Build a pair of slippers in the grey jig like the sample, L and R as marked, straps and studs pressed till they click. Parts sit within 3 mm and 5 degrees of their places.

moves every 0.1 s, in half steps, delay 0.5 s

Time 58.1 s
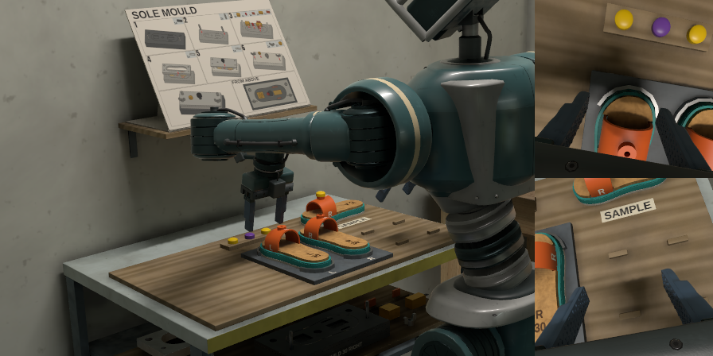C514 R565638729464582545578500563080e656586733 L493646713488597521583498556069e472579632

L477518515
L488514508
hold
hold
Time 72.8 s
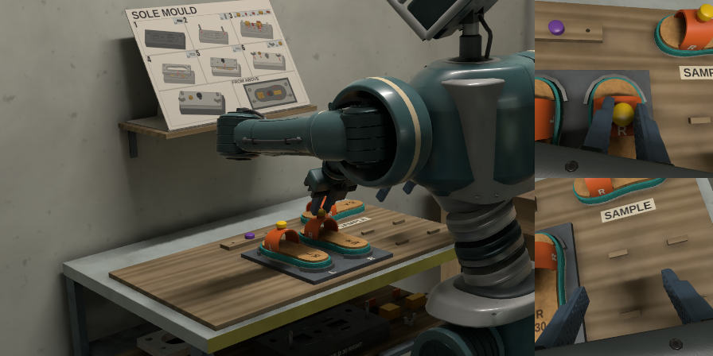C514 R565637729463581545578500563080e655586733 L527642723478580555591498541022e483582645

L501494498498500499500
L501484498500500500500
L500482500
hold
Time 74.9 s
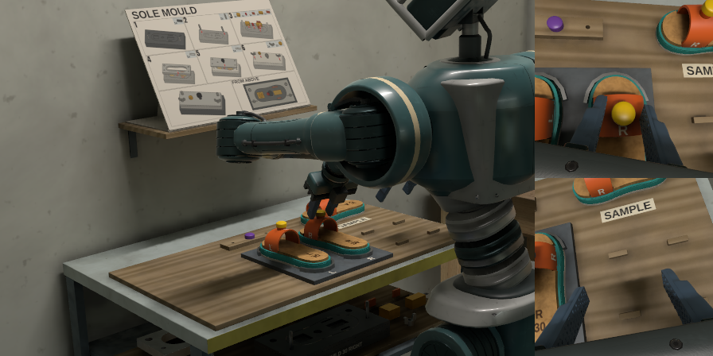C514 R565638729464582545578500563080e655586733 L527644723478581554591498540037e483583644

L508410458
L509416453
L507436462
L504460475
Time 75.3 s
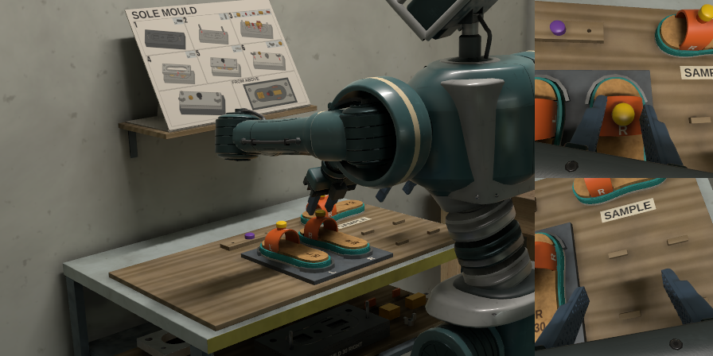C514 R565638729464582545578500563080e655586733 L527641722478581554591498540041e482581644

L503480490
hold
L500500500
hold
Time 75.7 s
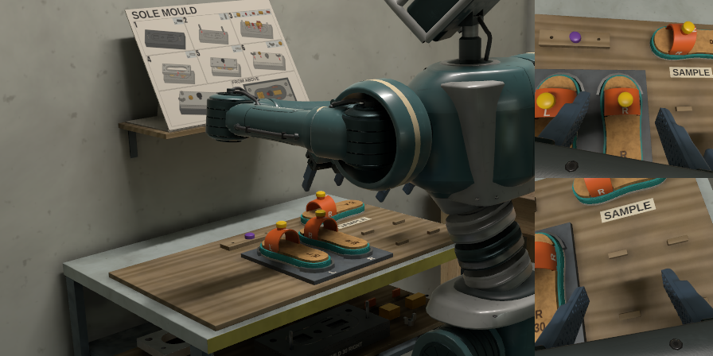C514 R565638729464582545578500563080e656587733 L528623714477581554591498541077e478571641

hold
hold
hold
hold
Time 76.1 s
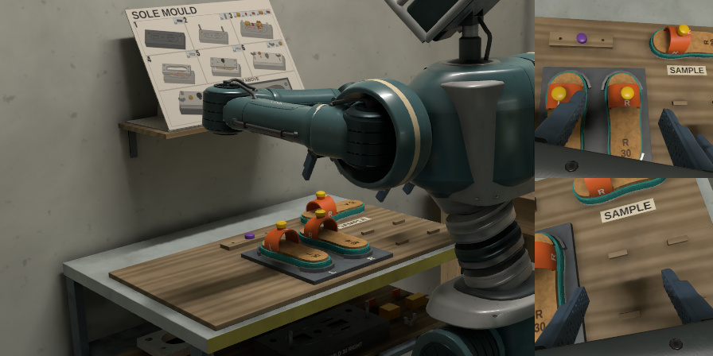C514 R565638729464582545578500563080e656587733 L529618710477581554591498541080e477568640

hold
hold
hold
hold
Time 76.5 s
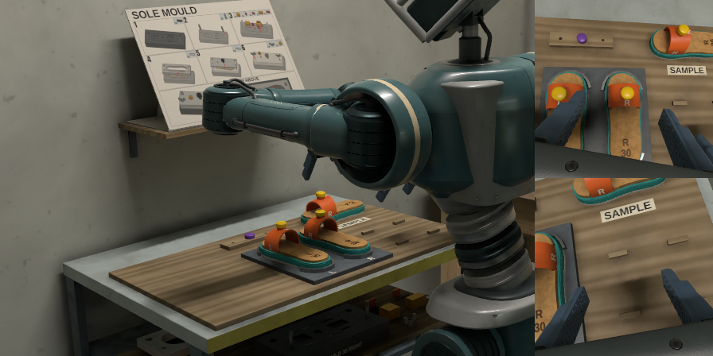C514 R565638729464582545578500563080e656587733 L529618710477581554591498541080e477568640

hold
hold
hold
hold
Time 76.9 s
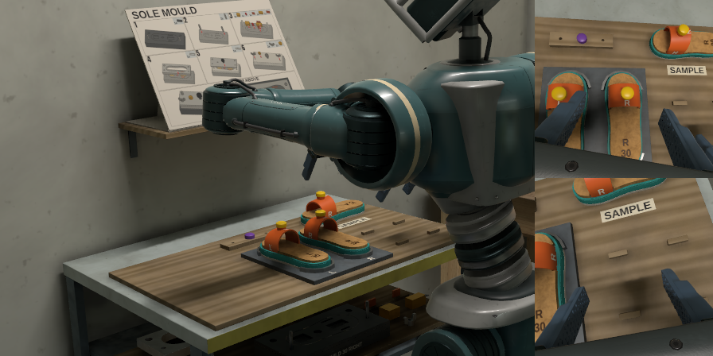C514 R565638729464582545578500563080e656587733 L529618710477581554591498541080e477568640

done
